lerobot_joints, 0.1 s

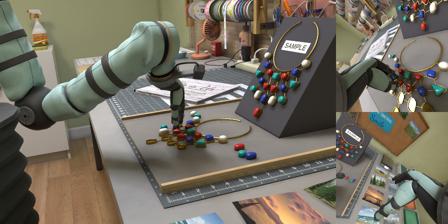R joints 124 34 -89 104 -129 94 -109, 464 55 325, 0 0 -100, 100 0 0, 81, tips 13 -10 103, 18 89 104, 3 90 105. L joints 18 2 -3 111 30 -157 141, 419 300 45, 0 0 -100, -9 -100 0, 8, tips 13 -29 105, 18 -49 105, 3 -50 106. Torso joints 231. Camera 485 -395 286, -11 95 -30, 99 10 -7
{"right_j1.pos": 124.4, "right_j2.pos": 33.9, "right_j3.pos": -89.1, "right_j4.pos": 103.7, "right_j5.pos": -129.0, "right_j6.pos": 93.5, "right_j7.pos": -108.8, "right_grip.pos": 100, "right_thumb_x.pos": 12.6, "right_thumb_y.pos": -10.3, "right_thumb_z.pos": 103.3, "right_index_x.pos": 17.8, "right_index_y.pos": 89.0, "right_index_z.pos": 104.3, "right_middle_x.pos": 3.4, "right_middle_y.pos": 89.6, "right_middle_z.pos": 105.3, "left_j1.pos": 18.4, "left_j2.pos": 2.5, "left_j3.pos": -2.6, "left_j4.pos": 110.9, "left_j5.pos": 29.6, "left_j6.pos": -157.1, "left_j7.pos": 141.4, "left_grip.pos": 10, "left_thumb_x.pos": 12.7, "left_thumb_y.pos": -29.2, "left_thumb_z.pos": 104.9, "left_index_x.pos": 18.2, "left_index_y.pos": -48.7, "left_index_z.pos": 105.2, "left_middle_x.pos": 3.2, "left_middle_y.pos": -50.2, "left_middle_z.pos": 105.9, "t1.pos": 231.1}

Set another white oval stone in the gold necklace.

{"right_j1.pos": 124.4, "right_j2.pos": 33.8, "right_j3.pos": -89.1, "right_j4.pos": 103.7, "right_j5.pos": -129.0, "right_j6.pos": 93.5, "right_j7.pos": -108.8, "right_grip.pos": 100, "right_thumb_x.pos": 12.6, "right_thumb_y.pos": -10.3, "right_thumb_z.pos": 103.3, "right_index_x.pos": 17.8, "right_index_y.pos": 89.0, "right_index_z.pos": 104.3, "right_middle_x.pos": 3.4, "right_middle_y.pos": 89.6, "right_middle_z.pos": 105.3, "left_j1.pos": 19.0, "left_j2.pos": 5.3, "left_j3.pos": -1.0, "left_j4.pos": 112.6, "left_j5.pos": 31.7, "left_j6.pos": -156.6, "left_j7.pos": 137.4, "left_grip.pos": 30, "left_thumb_x.pos": 12.7, "left_thumb_y.pos": -21.7, "left_thumb_z.pos": 104.3, "left_index_x.pos": 18.2, "left_index_y.pos": -58.1, "left_index_z.pos": 105.2, "left_middle_x.pos": 3.2, "left_middle_y.pos": -58.6, "left_middle_z.pos": 104.9, "t1.pos": 231.1}
